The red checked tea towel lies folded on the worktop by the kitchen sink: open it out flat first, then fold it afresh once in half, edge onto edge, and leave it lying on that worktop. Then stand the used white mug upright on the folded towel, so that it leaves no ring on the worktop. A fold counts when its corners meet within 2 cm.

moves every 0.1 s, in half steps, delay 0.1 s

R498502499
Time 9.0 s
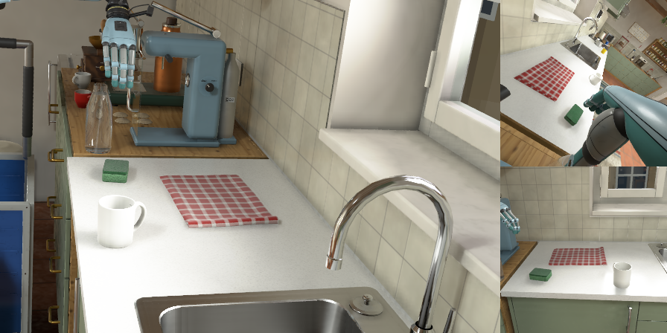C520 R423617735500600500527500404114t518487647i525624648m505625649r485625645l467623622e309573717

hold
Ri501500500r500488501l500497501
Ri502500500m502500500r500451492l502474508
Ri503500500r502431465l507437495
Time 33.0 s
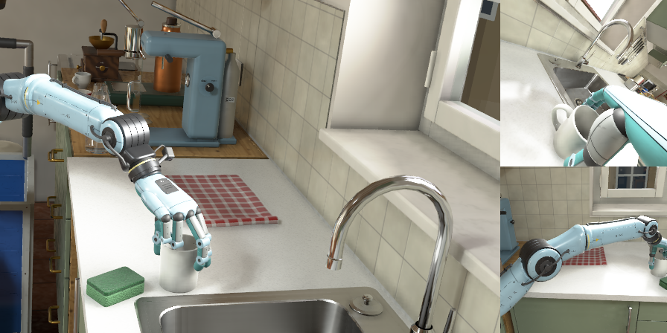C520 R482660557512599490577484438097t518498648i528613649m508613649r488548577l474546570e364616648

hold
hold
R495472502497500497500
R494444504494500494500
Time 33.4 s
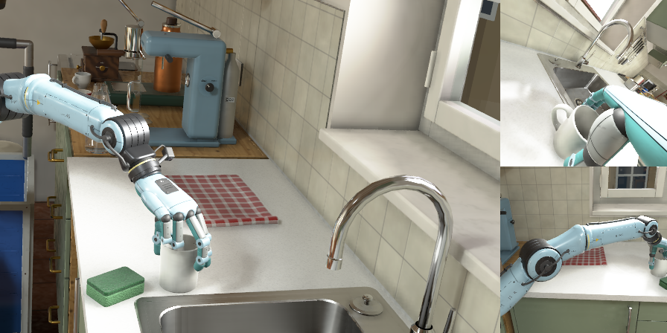C520 R482659557512599490577484438097t518498648i528613649m508613649r488548579l474546571e364615649

R495418515493498491500
R495414530493494491500
R500432564498484499500
R508450596502472507500
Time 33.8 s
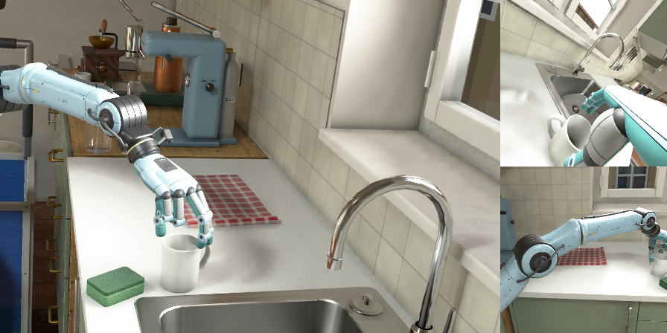C520 R482648560517598487577479440097t518498648i528613649m508613649r488548579l474546571e362612651

R513468624507464515500
R515480635508460518500
R514490637508458518500
R515502640508456513500
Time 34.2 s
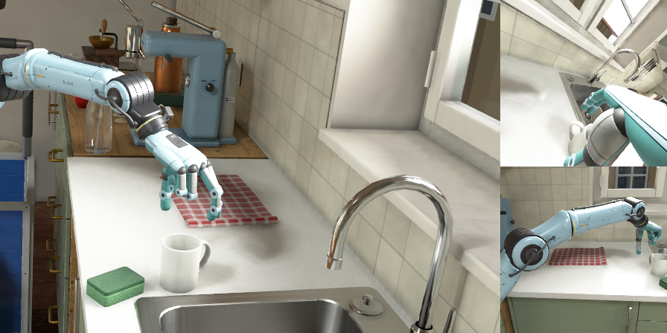C520 R485642582510599492590487457097t518498648i528613649m508613649r488548579l474546571e360606659

R515518635505454510500
R515528635504452508500
R514536633502452505500
R515542633502452505500
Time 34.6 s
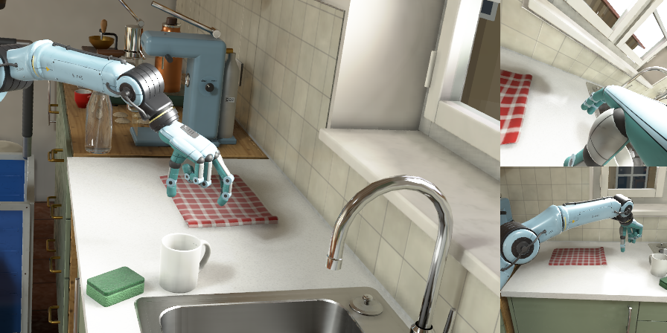C520 R488645604506600496598493482097t518498648i528613649m508613649r488548579l474546571e359601666

R514540633502452505500
R515540633502450505500
R515542633502450505500
R515540633501450503500
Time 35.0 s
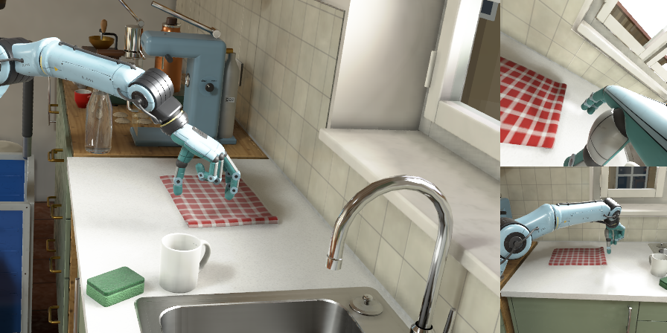C520 R490651625504600498600496509097t518498648i528613649m508613649r488548579l474546571e360599672

R515542633501452503500
R515542633502452505500
R515540633502452505500
R516540631502452505500
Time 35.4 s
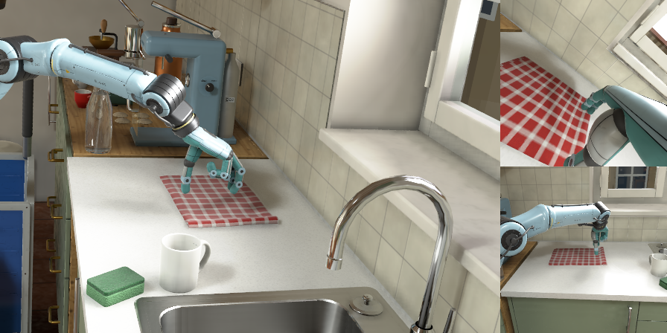C520 R493657644503600498595498532097t518498648i528613649m508613649r488548579l474546571e361599676

R516540631502452505500
R514542624502454505500
R510550595501464503500
R506558560502476501500
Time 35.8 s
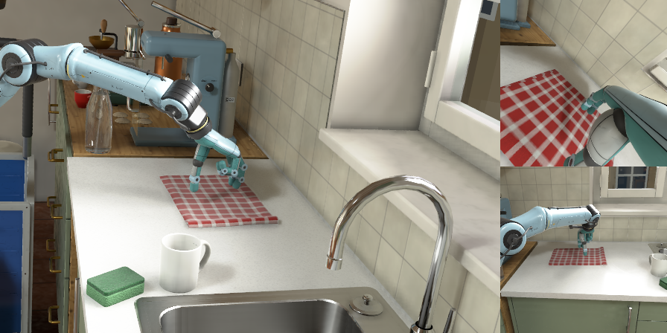C520 R496663665501600499583500555097t518498648i528613649m508613649r488548579l474546571e366601682

R501556528
R500544511
R497528503
hold
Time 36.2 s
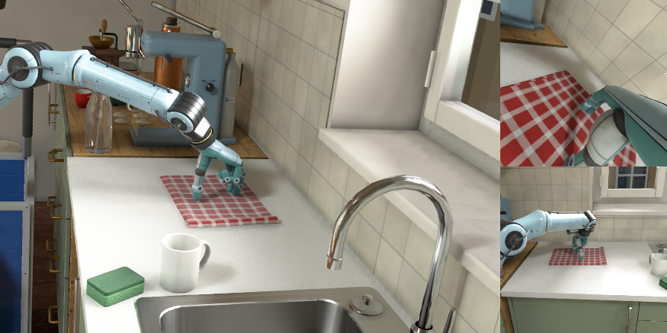C520 R496671670500600500579500561097t518498648i528613649m508613649r488548579l474546571e369603683

hold
hold
Rm500499500
hold
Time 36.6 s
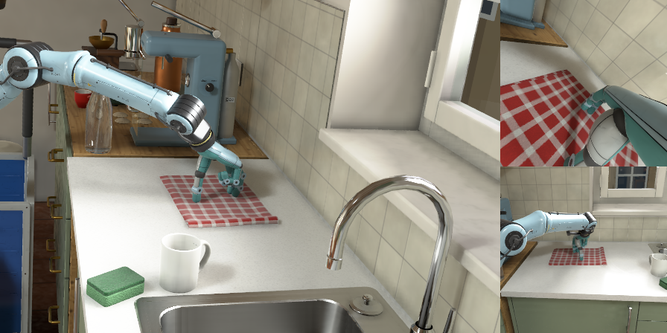C520 R496672671501600500579499561097t518498648i528613649m507613649r488548579l474546571e369603683

R490504505
R474504512
R455504524499502502500
R435504534
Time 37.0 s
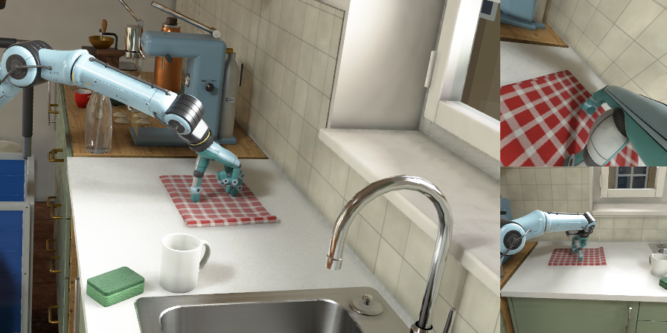C520 R495672671501600500579499561097t518499648i528613649m507613649r488548579l474546571e368602684

R423504542499504502500
R415504546
R413504547
R413504545499502502500
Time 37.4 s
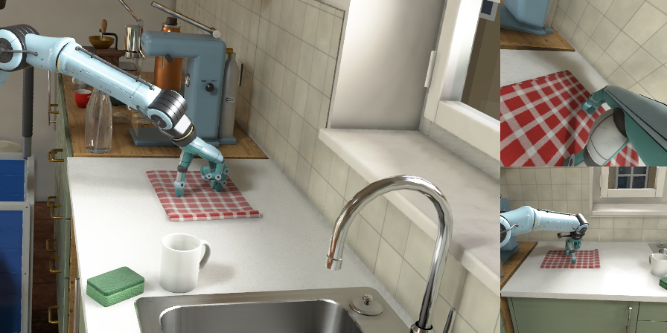C520 R481672679501600500580499560097t518499648i528613649m507613649r488548579l474546571e354592690

R413504545
R415504546501504503500
R415504546m501498500
R413504545
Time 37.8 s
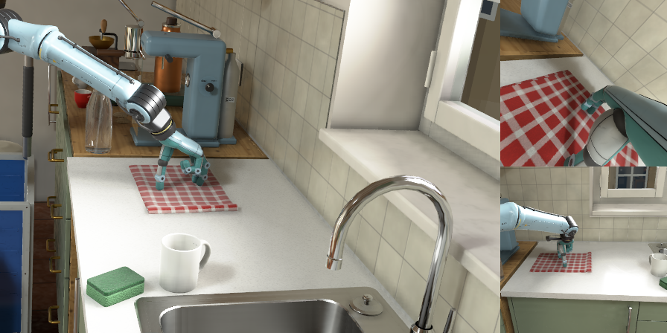C520 R468672686501600500581499558097t518499648i528613649m507613649r488548579l474546571e342585695

R419504543499502502500e450470527
R426504539499502502500t501501500
R447504530
R466504517
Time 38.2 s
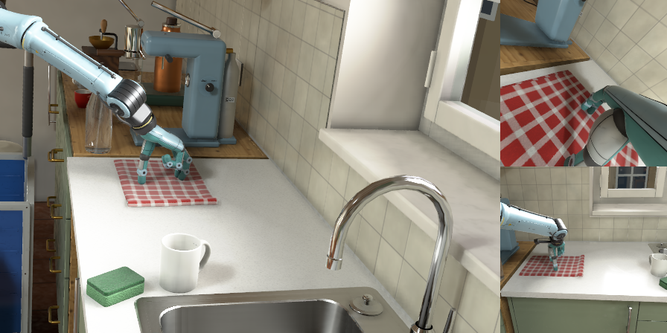C520 R457672692501600500582499557096t518499648i528613649m508612649r488548579l474546571e333581698

hold
hold
Rt500499500
hold
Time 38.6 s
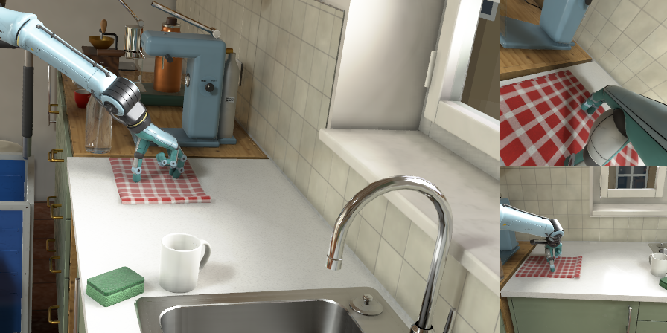C520 R455672694501600500582500557095t518500648i528613649m508612649r488548579l474546571e329579700

R500502500m500499501
R502488507500496500500
R503474514500492500500
R506462519500490500500m501500501
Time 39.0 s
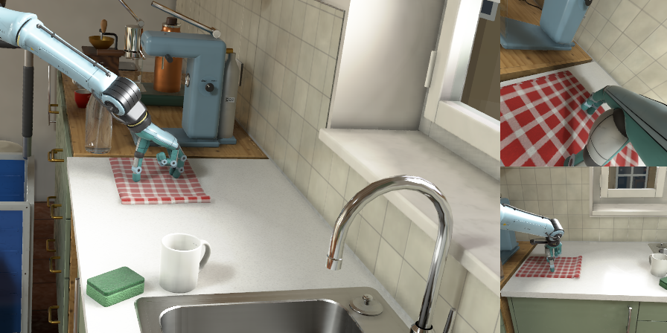C520 R455671694500600500582500558096t518499648i528613649m507612649r488548579l474546571e329579700

R507460517500492500500m500501500
R504474512
hold
R499496502
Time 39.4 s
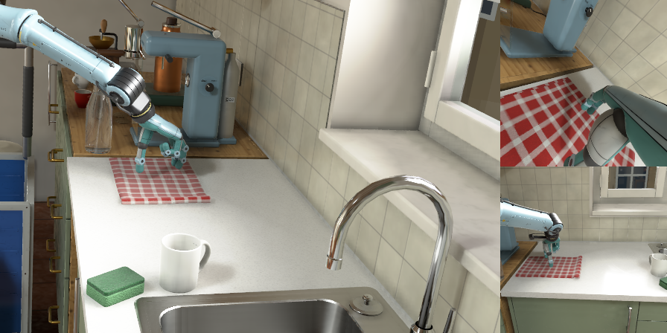C520 R456665697500600500579500561096t518499648i528613649m508612650r488548579l474546571e329579701

hold
R498500499500498500500
hold
hold
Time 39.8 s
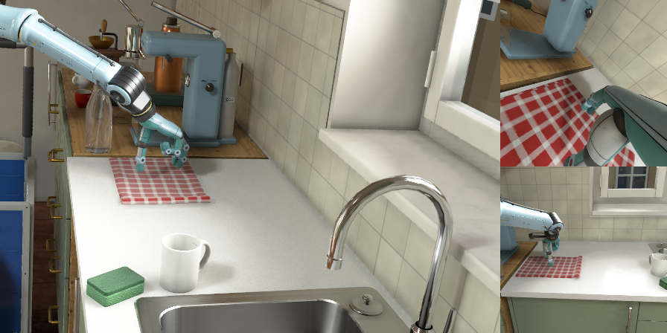C520 R456665697500600500579500562096t518499648i528613649m508612650r488548579l474546571e329579701

hold
hold
hold
Rt500499500i499502500m499493499
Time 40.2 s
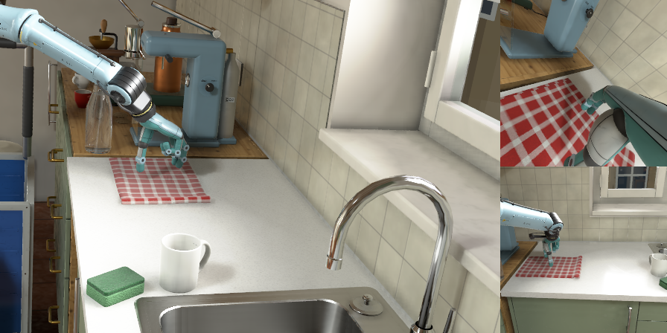C520 R456665697500600500579500562096t518499648i528613649m508612650r488548579l474546571e329579701

Rt500495500i496506500m498472490
Rt500491500i492509499m499447465
Rt500491499i492508498m501452447
Rt500494499
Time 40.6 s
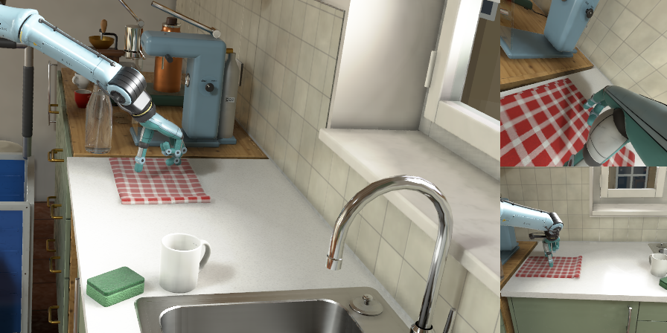C520 R456665697500600500579500562083t518490648i520622648m506558613r488548579l474546571e329579701

Rm501493480
Ri499501500m500498492
Rm500500494
hold
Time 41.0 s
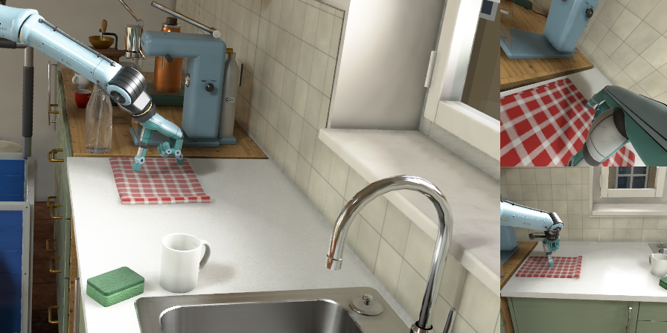C520 R456665697500600500579500562084t518487647i518625648m507552590r488548579l474546571e329579701

hold
hold
hold
R505500521500494500500t500505501i500495501
